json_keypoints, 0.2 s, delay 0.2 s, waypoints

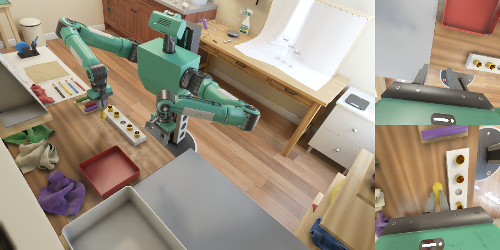R 513 -50 934, -1 -1 -100, -99 14 0, 10. L 502 333 973, 1 0 -100, -17 -99 0, 48. Base. Camera 1085 754 1727, -66 -34 -67, -57 81 14
{"right": {"points": [514.3, -48.6, 1054.1, 528.1, -52.2, 934.1, 498.7, -48.0, 934.2]}, "left": {"points": [501.8, 333.2, 1092.5, 496.7, 299.3, 972.6, 508.2, 366.4, 972.5]}, "base": [0.0, 0.0, 0.000]}

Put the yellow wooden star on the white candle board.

{"right": {"points": [485.6, -21.4, 1054.4, 497.6, -22.9, 934.3, 471.0, -20.9, 934.5]}, "left": {"points": [502.1, 333.6, 1092.5, 496.8, 299.3, 972.7, 508.3, 366.4, 972.3]}}
